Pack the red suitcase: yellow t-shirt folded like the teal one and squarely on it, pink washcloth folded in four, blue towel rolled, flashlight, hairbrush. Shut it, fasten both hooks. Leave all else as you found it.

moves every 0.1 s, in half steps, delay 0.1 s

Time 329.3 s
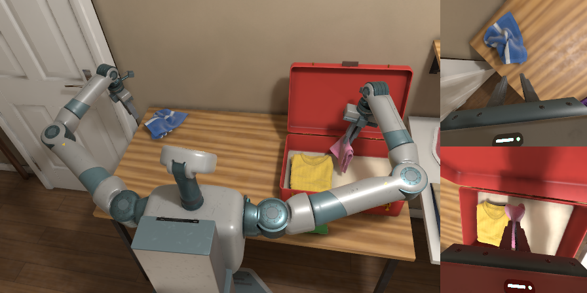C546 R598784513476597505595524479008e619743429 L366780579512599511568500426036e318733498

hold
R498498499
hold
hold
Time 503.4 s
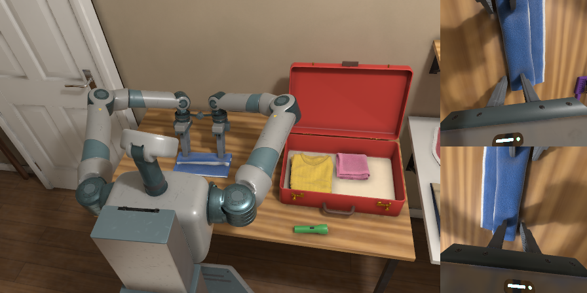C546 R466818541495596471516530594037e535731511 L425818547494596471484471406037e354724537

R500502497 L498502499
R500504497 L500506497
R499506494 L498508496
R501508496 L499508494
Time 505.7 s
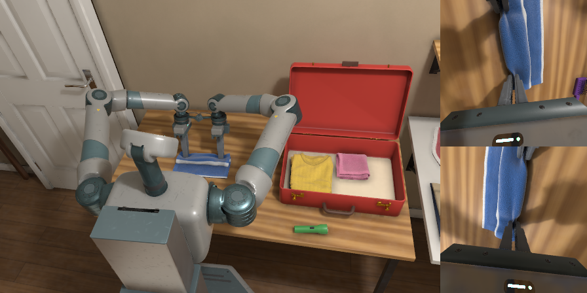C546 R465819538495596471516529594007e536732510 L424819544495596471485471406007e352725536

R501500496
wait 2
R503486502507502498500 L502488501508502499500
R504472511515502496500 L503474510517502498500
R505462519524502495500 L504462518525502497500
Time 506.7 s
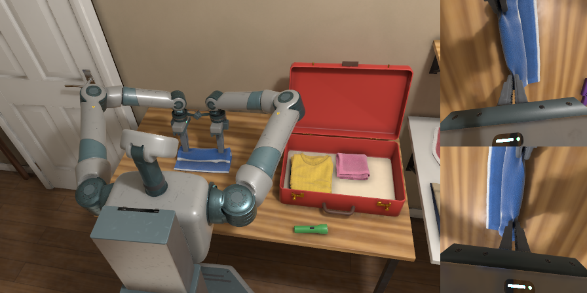C546 R467812543498599488517512598007e538725508 L425812549498599489483488402006e350718535

R508482556540500493500e499470494 L507482553540500493500e497466490
R505488534540500493500e504468491 L506488532540500493500
R502494511540500493500 L503494510538500493500
R499500492538500493500 L497500490538500493490
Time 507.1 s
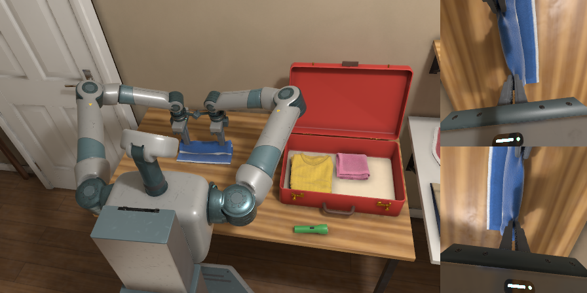C546 R468810552502599510517489598007e538720507 L426810558501599511483511402006e348712533

R499502482538500493500 L497502480536500495500
R498502476535500494500 L497502475535500494500
R496504472535500494500 L496504472535500494500
R496504469535500494500 L496506469535500494500
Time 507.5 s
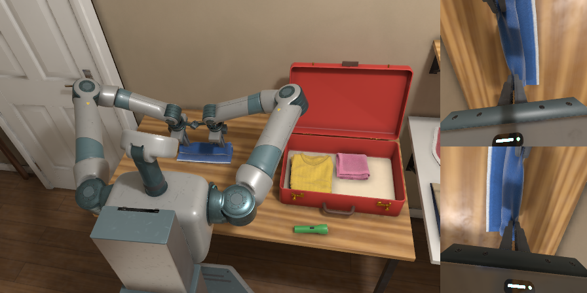C546 R468810549506595531516469594007e540717505 L426810555505595531483531407005e347708531

R496506469535500494500 L496508469536500495500
R496508469538500493500 L496510469538500493500
R496512469538500493500 L497510470538500493500
R494516468538500493500 L496514469538500493500
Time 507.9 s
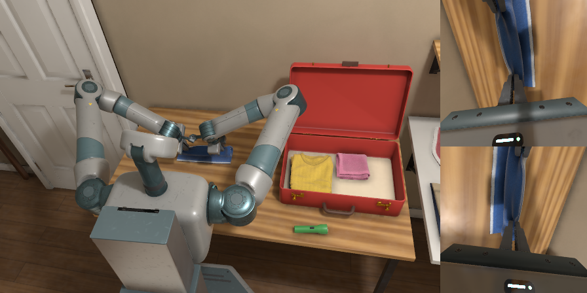C546 R467811545509586550515450585007e538718507 L425812550508586550485550415005e348710532

R494518468538500493500 L496516469538500493500e541554521
R495520466538500493500 L495520466539500495500e553566525
R495520466538500493500 L497520465538502493500e561574522
R497514475526500495500 L499514474526500495500
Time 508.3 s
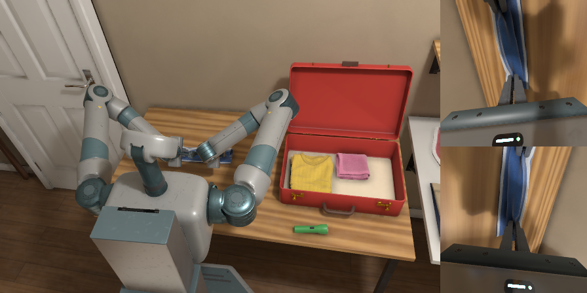C546 R466815539512573567513432572007e532726511 L424815545511573567487568428005e354719535

L499508484515500496500
hold
L500500497
hold
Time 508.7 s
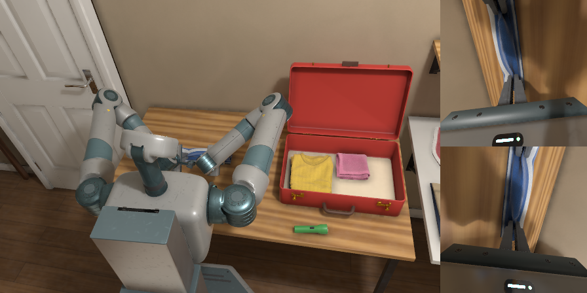C546 R466816537513567573511426566007e527732514 L424816542513567573488575434005e360726538

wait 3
R498502493 L499502494
R498506489500500500505 L498506489500500500510
R497506488 L498506489500500500504
R500500490499500502504 L499500492497500500500
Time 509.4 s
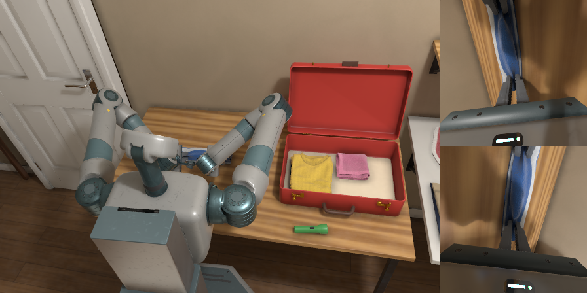C546 R466817536513567573511426566012e526732514 L424817542513567573488574434015e360727538

R500494493496500502500e505486496 L499494492494500501506
R500488493492500501505 L499488492492500501513
R497480490483500502500 L498480489485500504500
R498470486475500503505 L497470488476500505505
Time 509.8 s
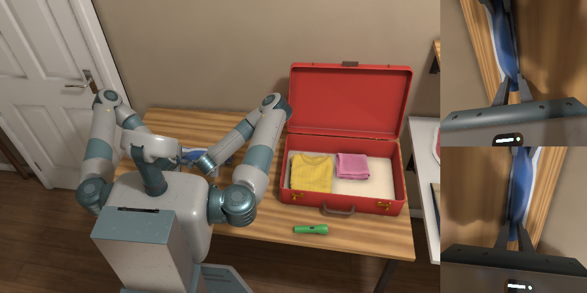C546 R466816535513569572512427568021e527731514 L424817541512569572488573432022e359726537

R499462484465500506500 L498462486465500506500
R499458484457500507509 L498458486457500507508
R498462489456500509500 L500462490454500508500
R498470496457500507509 L500470493457500507509
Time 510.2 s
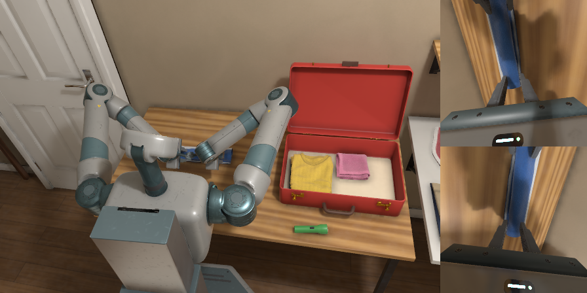C546 R465811533511580559513440579035e533721510 L423812539510580559485560421035e353715535

R499476502460500507500 L503476500460500507500
R499480504461500508508 L502480504461500505509e475462481
R501482508461500508500 L503480510461500505500
R502484511461500508509 L502482511461500505509
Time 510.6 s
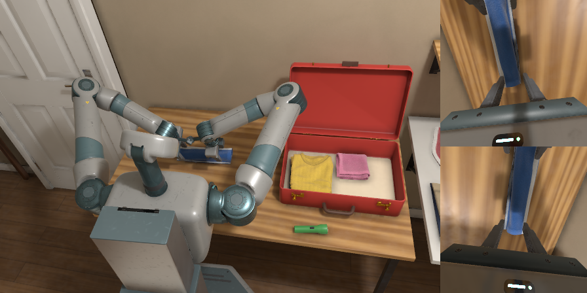C546 R465807533507592537515462591052e539714505 L423807539506592538483538409053e347705530

R502484517462500507500 L504484515462500507500
R501486521462500507509e503502500 L503488520462498507509
R502490527462500507500 L503492525464500505500
R503494530465500506500 L505494526466500505500
